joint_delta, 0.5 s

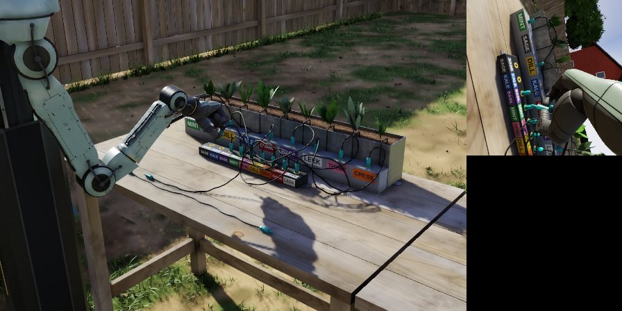R joints -76 12 120 10 -75 -52, 198 585 130, 43 42 -80, -51 84 17, 0, tips 22 41 128, 25 66 131, 8 54 76, -14 51 68. Torso joints 640. Base. Camera 1410 -623 760, -64 66 -38, 73 69 -3

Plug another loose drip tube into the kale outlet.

R431482397622708143501t505521489i505480486m500499500r500499500 B500500500
